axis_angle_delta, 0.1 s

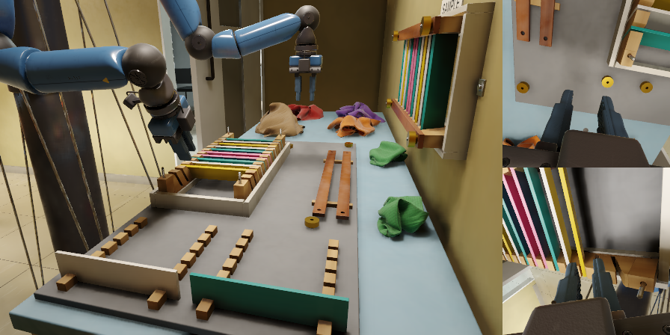R 315 -75 124, 1 53 -85, 0 -85 -53, 18. L 527 339 194, 0 0 -100, -100 0 0, 32. Base. Camera 667 -728 328, -28 90 -32, 96 28 -3

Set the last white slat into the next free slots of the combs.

right position: 0.0 -4.9 1.2; rotation: -1.00 0.01 0.00 4.0
left position: 0.0 0.0 0.0
base: 0.0 0.0 0.0
